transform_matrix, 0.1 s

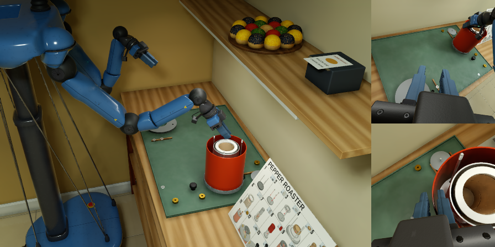R 726 -408 208, 55 -25 -80, -41 -91 1, 17. L 502 53 374, 61 -58 -54, -62 -78 13, 28. Base. Camera 157 -1654 1156, 24 80 -55, 96 -28 1
right matrix: 0.732 -0.405 0.548 0.726 -0.318 -0.914 -0.252 -0.408 0.603 0.010 -0.798 0.208; gripper: 0.017
left matrix: 0.499 -0.617 0.608 0.502 -0.255 -0.776 -0.578 0.053 0.828 0.133 -0.545 0.374; gripper: 0.028
base: 0.000 0.000 0.000

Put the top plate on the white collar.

right matrix: 0.733 -0.406 0.546 0.726 -0.318 -0.914 -0.253 -0.409 0.601 0.012 -0.799 0.214
left matrix: 0.499 -0.617 0.608 0.502 -0.255 -0.776 -0.577 0.053 0.828 0.133 -0.545 0.374
